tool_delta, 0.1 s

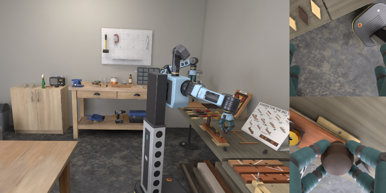R 645 549 1453, 0 100 -1, 59 -1 -81, 19, tips 20 -18 130, 19 18 129, -19 17 130, -19 -18 129. L 473 274 1943, 0 100 0, -34 0 -94, 112, tips 18 66 131, 19 -66 131, -19 -66 131, -19 66 131. Base. Camera 660, 1 21 98, 100 -4 0

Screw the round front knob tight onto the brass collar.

R495496498501500439485t498509497i501479491m502485494r502521491 L500500500500500500499i500500500m500500500r500500500 B500500500
